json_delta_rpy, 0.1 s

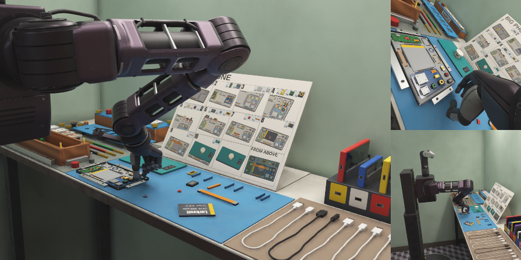R 392 4 21, 0 0 -100, 93 38 0, 8, tips 15 25 90, 15 54 91, 6 37 62, -8 34 55, -18 32 50. Base. Camera -247 -711 387, 74 63 -24, 65 -76 3

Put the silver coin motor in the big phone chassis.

{"arm": {"position": {"x": -5.9, "y": -8.7, "z": 0.1}, "rotation": {"roll": 0.0, "pitch": 0.0, "yaw": 3.6}}}
